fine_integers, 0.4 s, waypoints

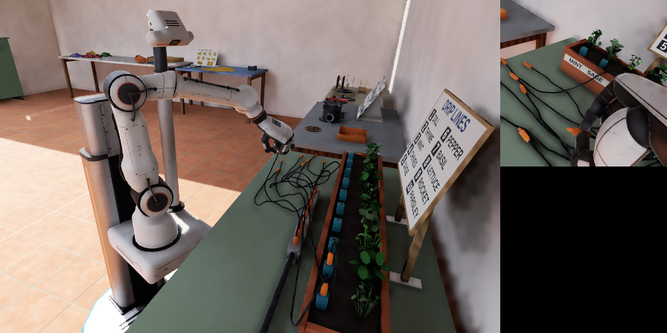R 209 509 941, -15 21 -97, 81 58 1, 0, tips 25 53 154, 26 79 157, 9 64 89, -15 61 80, -31 59 72. Base. Camera 882 -432 1420, -60 68 -43, 74 67 3
20915,50857,94084,-13228,-25853,-1823,0,2467,5266,15449,2599,7861,15695,946,6383,8911,-1469,6076,7969,-3130,5919,7243,0,0,0

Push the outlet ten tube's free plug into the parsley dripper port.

29345,46741,97202,-13535,-27706,-555,0,2569,6361,14936,2794,6876,15174,946,6391,8912,-1419,6056,7923,-3021,5913,7309,-16,15,-1
